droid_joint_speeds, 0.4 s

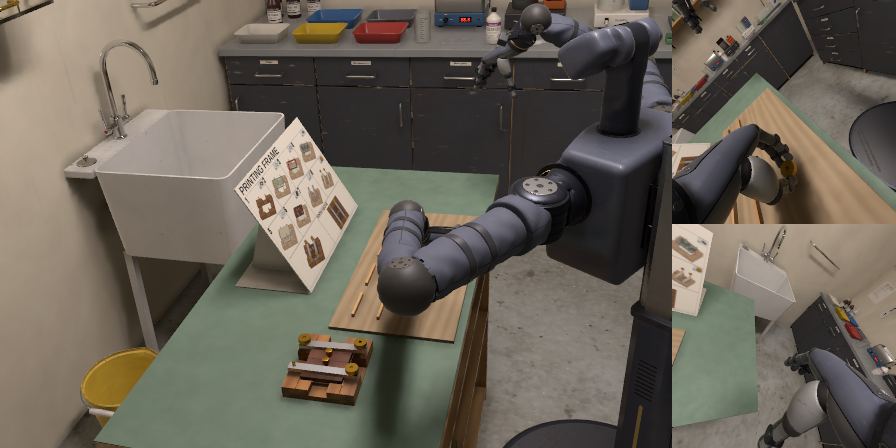R joints 97 54 -63 107 -106 97 -131, 537 -247 293, 0 0 -100, 100 0 0, 96, tips 15 -12 123, 21 106 124, 4 106 125, -13 107 122, -28 104 102. L joints 95 91 -107 140 95 -47 -24, 323 233 50, 0 0 -100, -39 92 0, 17, tips 16 -31 124, 24 -64 125, 6 -62 125, -10 -41 57, -21 -41 51. Torso joints 656. Base. Camera -607 1228 966, 68 -54 -50, -65 -75 -8

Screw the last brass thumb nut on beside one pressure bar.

[-0.01, 0.00, 0.00, 0.01, 0.00, -0.01, 0.01, 0.00, 0.000, 0.000, 0.000, 0.000, 0.000, 0.000, 0.000, 0.000, 0.000, 0.000, 0.000, 0.000, 0.000, 0.000, 0.000, 0.32, 0.48, -0.01, 0.05, -0.16, -0.20, 0.52, 0.98, 0.000, -0.005, -0.004, 0.000, 0.000, 0.000, 0.000, 0.000, 0.000, -0.001, -0.004, -0.003, 0.000, 0.000, 0.000, 0.005, 0.000, 0.000, 0.000]
